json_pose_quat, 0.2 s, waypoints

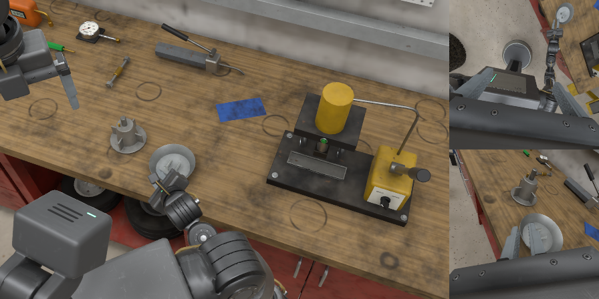R 524 -251 984, 88 6 -47, 32 -80 50, 18. L 312 -54 1601, 0 0 -100, 0 -100 0, 110. Camera -198 -125 2130, 52 -24 -82, -41 -91 1
{"right": {"position": [0.524, -0.251, 0.984], "rotation": [0.135, 0.809, 0.283, 0.497], "gripper": 0.018}, "left": {"position": [0.312, -0.054, 1.601], "rotation": [0.000, 1.000, 0.000, 0.000], "gripper": 0.110}}

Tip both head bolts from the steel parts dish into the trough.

{"right": {"position": [0.525, -0.243, 0.970], "rotation": [0.131, 0.830, 0.301, 0.451]}}
